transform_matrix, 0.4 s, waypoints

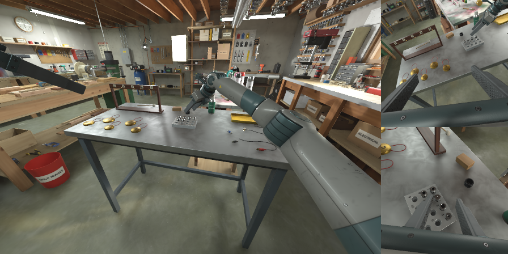R 879 71 89, 47 50 -73, 74 -68 0, 55. L 474 389 306, 83 -13 -55, -27 -95 -18, 128. Camera 146 10 360, 88 7 -47, 8 -100 0
right matrix: 0.492 0.735 0.466 0.879 0.535 -0.678 0.504 0.071 0.686 0.001 -0.727 0.089; gripper: 0.055
left matrix: 0.494 -0.268 0.827 0.474 -0.295 -0.947 -0.131 0.389 0.818 -0.179 -0.547 0.306; gripper: 0.128

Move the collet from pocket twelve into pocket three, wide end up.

right matrix: 0.492 0.735 0.467 0.853 0.536 -0.679 0.503 0.043 0.686 0.003 -0.727 0.135; gripper: 0.119
left matrix: 0.493 -0.268 0.828 0.474 -0.296 -0.946 -0.130 0.388 0.818 -0.181 -0.546 0.306
